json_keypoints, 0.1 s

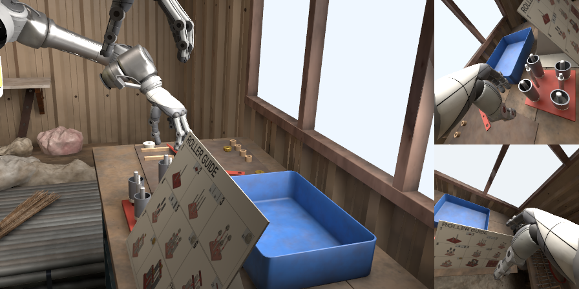R 596 -373 470, 0 0 -100, 100 -6 0, 104, tips 9 -10 133, 25 112 135, 7 113 135, -11 113 131. L 581 55 165, -1 -1 -100, -91 42 0, 49, tips 13 -18 134, 26 -84 135, 7 -84 135, -11 -43 71. Base. Camera 715 -1089 569, 0 94 -33, 100 1 4
{"right": {"points": [596.4, -373.3, 589.7, 534.2, -368.8, 470.0, 657.7, -376.8, 469.5], "thumb": [8.8, -10.0, 133.1], "index": [24.9, 112.2, 134.9], "middle": [6.5, 112.7, 135.3], "ring": [-11.4, 113.1, 131.3]}, "left": {"points": [581.4, 56.7, 284.6, 549.1, 69.8, 164.7, 612.2, 40.9, 164.6], "thumb": [13.2, -18.1, 134.3], "index": [25.8, -83.7, 135.5], "middle": [6.9, -83.7, 135.4], "ring": [-10.6, -43.2, 71.4]}, "base": [0.0, 0.0, 0.000]}

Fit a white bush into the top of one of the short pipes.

{"right": {"points": [596.2, -372.6, 589.9, 534.1, -368.4, 470.2, 657.5, -376.4, 469.7]}, "left": {"points": [577.8, 104.7, 269.4, 545.5, 118.7, 149.6, 608.4, 89.2, 149.3], "thumb": [13.0, -17.6, 134.3], "index": [25.7, -83.4, 135.5], "ring": [-10.6, -43.2, 71.5]}, "base": [-0.1, 0.1, 0.000]}
